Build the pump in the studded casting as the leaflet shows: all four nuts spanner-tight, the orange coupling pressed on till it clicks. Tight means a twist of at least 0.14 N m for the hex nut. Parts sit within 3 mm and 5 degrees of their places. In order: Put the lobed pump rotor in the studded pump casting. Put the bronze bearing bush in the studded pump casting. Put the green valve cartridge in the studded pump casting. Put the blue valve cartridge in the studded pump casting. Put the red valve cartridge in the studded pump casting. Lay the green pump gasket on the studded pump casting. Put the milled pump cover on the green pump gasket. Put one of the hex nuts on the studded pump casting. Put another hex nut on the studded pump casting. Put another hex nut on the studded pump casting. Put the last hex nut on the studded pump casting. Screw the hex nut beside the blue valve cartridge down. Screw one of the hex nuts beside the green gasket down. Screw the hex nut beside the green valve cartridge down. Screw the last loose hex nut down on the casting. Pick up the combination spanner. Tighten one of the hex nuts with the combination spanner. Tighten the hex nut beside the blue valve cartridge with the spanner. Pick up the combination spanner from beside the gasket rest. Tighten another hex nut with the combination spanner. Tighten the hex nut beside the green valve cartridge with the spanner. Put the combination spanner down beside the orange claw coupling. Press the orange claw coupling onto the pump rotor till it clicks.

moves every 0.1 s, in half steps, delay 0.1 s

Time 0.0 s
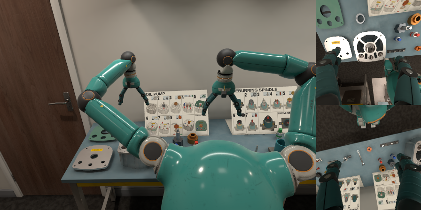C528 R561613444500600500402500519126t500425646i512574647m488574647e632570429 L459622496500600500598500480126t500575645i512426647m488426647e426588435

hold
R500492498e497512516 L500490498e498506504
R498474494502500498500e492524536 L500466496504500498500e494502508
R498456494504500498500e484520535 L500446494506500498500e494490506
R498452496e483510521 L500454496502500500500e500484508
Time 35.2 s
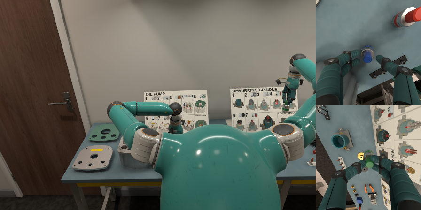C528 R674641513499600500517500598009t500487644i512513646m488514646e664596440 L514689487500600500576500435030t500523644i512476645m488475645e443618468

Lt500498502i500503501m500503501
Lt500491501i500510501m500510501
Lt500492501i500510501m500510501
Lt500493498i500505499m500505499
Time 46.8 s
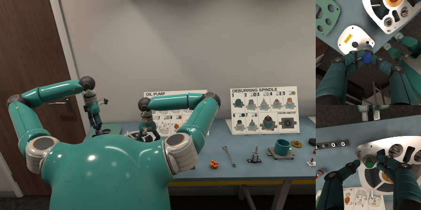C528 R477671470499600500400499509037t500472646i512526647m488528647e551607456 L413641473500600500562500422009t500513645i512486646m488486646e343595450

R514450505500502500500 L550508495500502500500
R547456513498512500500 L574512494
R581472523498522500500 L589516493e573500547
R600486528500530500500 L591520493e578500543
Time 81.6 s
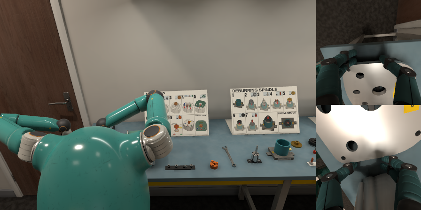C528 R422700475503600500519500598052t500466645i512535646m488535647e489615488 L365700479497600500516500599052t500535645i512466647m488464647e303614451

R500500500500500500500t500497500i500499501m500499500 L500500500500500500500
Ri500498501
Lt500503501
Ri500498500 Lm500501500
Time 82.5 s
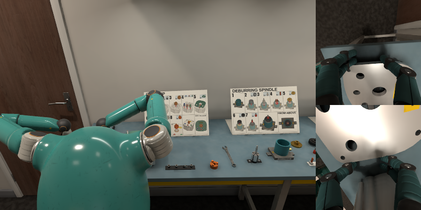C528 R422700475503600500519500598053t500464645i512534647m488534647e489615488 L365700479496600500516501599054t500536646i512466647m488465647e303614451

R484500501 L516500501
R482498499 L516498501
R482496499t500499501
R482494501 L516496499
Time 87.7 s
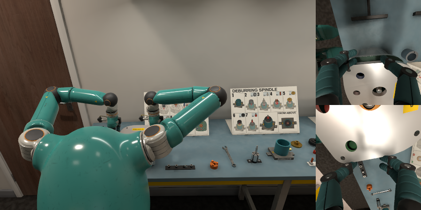C528 R488666475505600501520498598052t500465645i512534647m488534647e556598451 L432666479495600502516499599053t500536645i512466647m488465646e361603489

R486502501 L516500499
R484500501 L516500499
R484500501i500496499 L516500499
R486502501 L516500499
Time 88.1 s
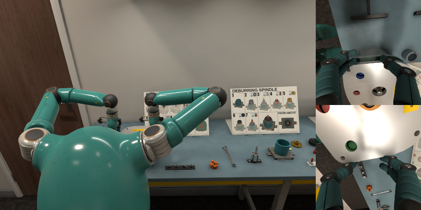C528 R488667475505600501520498598052t500465645i512534646m488534647e556599452 L432668480496600503516498599053t500536646i512466647m488465646e361603489

R486502501 L516498499
R486500501 L516498499
R484498501t500499500
Lt500500499m500504500
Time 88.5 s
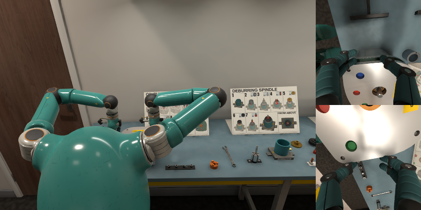C528 R488669475505600501520498598052t500465645i512534646m488534647e556599452 L432669480496600502516498599053t500536646i512466647m488465646e361604490

L514494499
hold
L516492499
R486496501t500496501i500499500m500503500 Lt500502500i500497500m500502500
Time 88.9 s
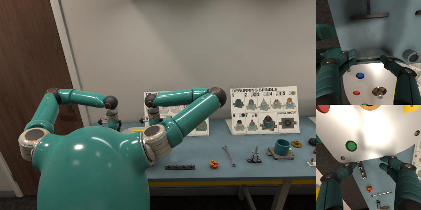C528 R488669475505600501520498598052t500465645i512534646m488534647e556599452 L432670479496600502516498599053t500536645i512466647m488465647e361605490

R486500501t500495501i500500499 L516496499t500503500
R486506501i500501500 L516504499
R484508501t500495500 L516508499t500503500m500501499e508498500
R484508501i500502500 L516506499t500503500
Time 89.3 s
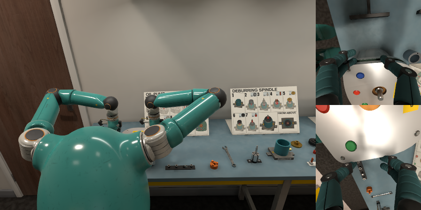C528 R488671476505600501520498598054t500464646i512534647m488537647e556600452 L432671479496600502516498599055t500537645i512463647m488465647e361605490

R486506501t500494500 L516504499t500503500
R486504499i500502500 L514504499t500504500
R494500500t500493500i500503500 L508498500m500500499
R502498500 L498496500
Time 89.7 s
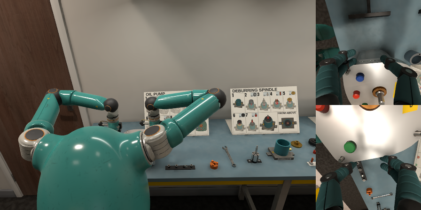C528 R488673475505600501520498598055t500463646i512534647m488537647e556601453 L432673479496600503516498599056t500537645i512463647m488465646e361606490

R512494499i500504500 L488494501m500499500
R518490497 L482488503
R516474499t500501500 L484474501t500499500
R508456500t500504500i500499500 L492456502t500498500m500499501
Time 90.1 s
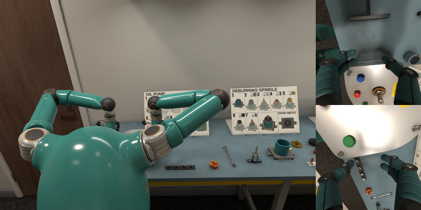C528 R491671475503600502520497598063t500457646i512538647m488537647e558600449 L429671480498600503517498599059t500540645i512463647m488464646e358605489

R502464500i500499500 L498462500
R500486498
hold
hold
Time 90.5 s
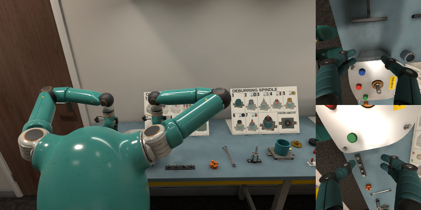C528 R491666475503600502520497598059t500461646i512537647m488537647e559598447 L428666479498600503517498599058t500539645i512463647m488463647e356602488

hold
Lt500503502i500496501m500496501
Lt500514503i500485502m500485502
Lt500525503i500475502m500473502
Lt500529500i500473500m500470500
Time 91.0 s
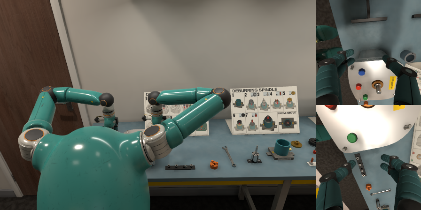C528 R491666475503600502520497598059t500461646i512537647m488537647e559598447 L428666480498600503516498599074t500546648i512455649m488455649e356602488

Lt500524497i500476498m500479498
Li500485497m500487497
hold
hold
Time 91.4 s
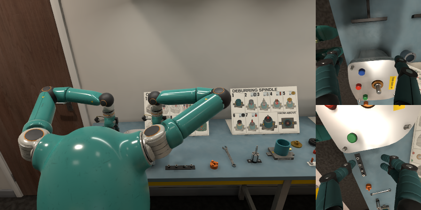C528 R491666475503600502520497598059t500461646i512537647m488537647e558598447 L428666480498600503517498599126t500574646i512427647m488428647e356602488

R483490511500490500500t500503500i500497500m500497500e485488517 L485494519t500498500i500502500m500501500
R466480524500476500500t500511500i500489500m500489500e476490535 L470488540500502500500t500489500i500511500m500510500
R456474529498458502500t500512500i500488500m500488500e472494540 L452486559498514500500t500488500i500512500m500511500
R456476529496446502500t500512500i500488500m500488500 L444484569498528500500t500490499i500511499m500510499
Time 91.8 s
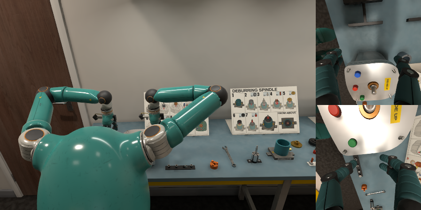C528 R487663478503600502507497600048t500467646i512532647m488532647e556596450 L424664485498600503519498598118t500568646i512433647m488433648e352601487

R456474529496440502500t500513500i500487500m500488500 L444480573500534498500t500493499i500510499m500510499
R456474529498440502500t500508498i500494499m500494499 L444480573500534498500t500494500i500511500m500511500
R458478528498450502500t500503500i500497500m500497500 L442482573498534500500t500494500i500512500m500512500
R462480524498464502500t500506498i500495499m500495499 L442482573498534500500t500494500i500513499m500512500
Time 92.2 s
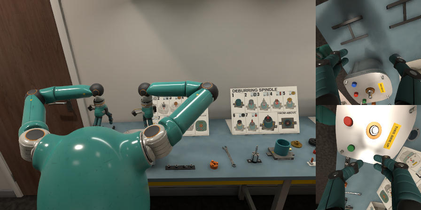C528 R477657485501600501464500593023t500480645i512520646m488520647e549596460 L411660501499600501542499591095t500558646i512446647m488445647e341603483

R477488515500480502500t500515494i500488496m500488496 L444482573500536498500t500493499i500512494m500511496e473496484
Rt500503499i500497499m500497499 L444482571500534498500t500493500i500512489m500512491
Rt500509497i500492498m500492498 L452484559500522500500t500492500i500513486m500513485
Rt500493503i500505502m500505502 L465488544502512500500t500491496i500511489m500512487
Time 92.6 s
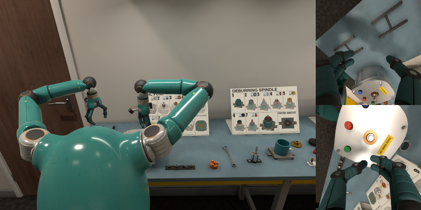C528 R473655487500600500452500588008t500488642i512513644m488513644e544596464 L399656517501600500563500578071t500550645i512463639m488461641e334603480

Rt500494503i500504502m500504502 L480492527t500490493i500511494m500511492
Lt500491489i500510498m500510497
L500500500500500502500t500488487i500512499m500512499
Lt500489491i500505500m500505500
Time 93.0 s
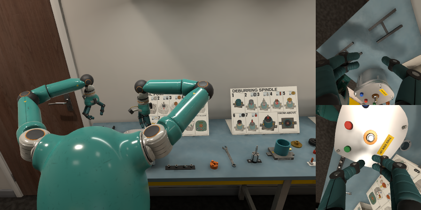C528 R473655487499600500453500588016t500483645i512516646m488516646e544596464 L395655521501600500565499576045t500538637i512476631m488475631e333603479

Lt500491495i500505500m500505500
Lt500494498i500503500m500504500
Lt500495499 B499498500
Lt500492500 B497494500
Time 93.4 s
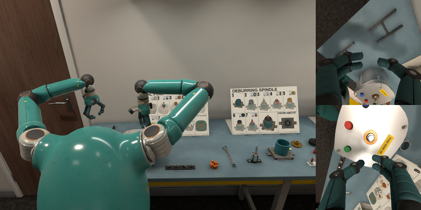C528 R473655487500600500453500588017t500482645i512517646m488517647e544596464 L395655521500600500566500576028t500527629i512482631m488481630e334603480

B495489500
Lt500495500 B493484500
Lt500500499i500501500m500501500 B491479500
Lt500497498i500503499m500503499 B489475500
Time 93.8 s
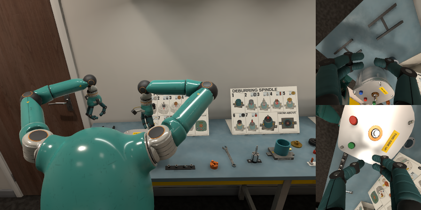C528 R478655485500600500453500588017t500482645i512517646m488517647e549596462 L401655518500600500566500576019t500520630i512483630m488483630e338603477

Lt500499500i500501500m500501500 B487472500
Lt500496499i500502499m500503499 B485469500
Lt500499501i500498501m500498501 B484467500
B484465501
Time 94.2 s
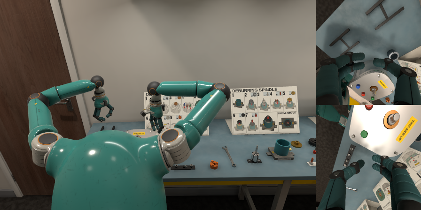C528 R491655478500600500453500588017t500482645i512517646m488517647e561596456 L413655512500600500566500576015t500518628i512485630m488485630e350603471

L500500500 B484464501
Li500499500m500499500 B484463500
B483463500
B483464500
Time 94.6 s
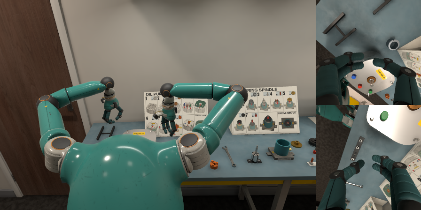C528 R507655471500600500453500588017t500482645i512517646m488517647e576596448 L429655504500600500565500576017t500518629i512483631m488483631e365603464

B484466500
B486468500
B487471500
B488473500
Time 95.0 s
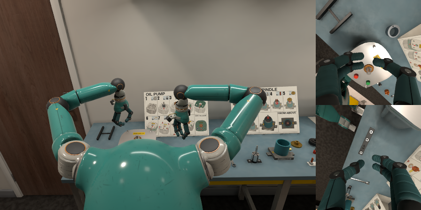C528 R521655463499600500453499588017t500482645i512517646m488517647e591596441 L444655497500600500565500576017t500518629i512483631m488483631e380603456

B489477500
B491481501
B493486500
B496490500
